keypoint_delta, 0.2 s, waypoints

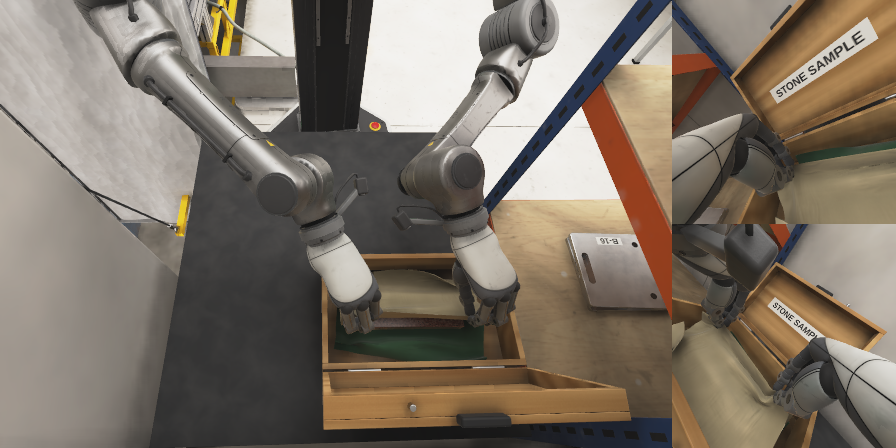R 62 596 139, 16 94 -31, 41 -35 -84, 0, tips 18 46 133, 25 59 135, 6 58 135, -12 54 131. L 243 597 144, 16 94 -31, -42 35 84, 0, tips 18 -46 132, 24 -60 134, 6 -60 134, -11 -57 131. Base. Camera 1473, 3 89 45, 100 -3 0

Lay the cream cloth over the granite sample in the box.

R497520476501499495501498496t501514494i498491497m500496498r500501500 L498519478501501499505497492t500491496i499507498m500501499r500500500 B500500500
